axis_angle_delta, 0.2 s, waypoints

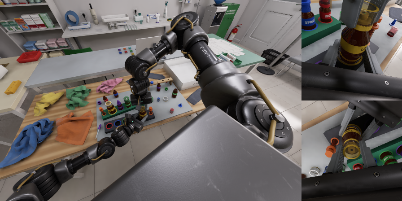R 428 -209 120, 1 0 -100, 45 89 0, 33. L 427 -206 51, 37 -88 -30, -92 -39 -1, 46. Base. Head -36 51. Camera 112 -45 636, 51 -37 -78, -59 -81 0

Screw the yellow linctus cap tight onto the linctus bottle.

right position: 0.0 0.3 -0.4; rotation: 0.40 0.86 0.32 0.4; gripper: 2.3
left position: 0.2 -0.1 0.0; rotation: 0.47 0.86 0.23 0.7; gripper: 3.5
base: 0.0 0.0 0.0
head: 0.8 0.1
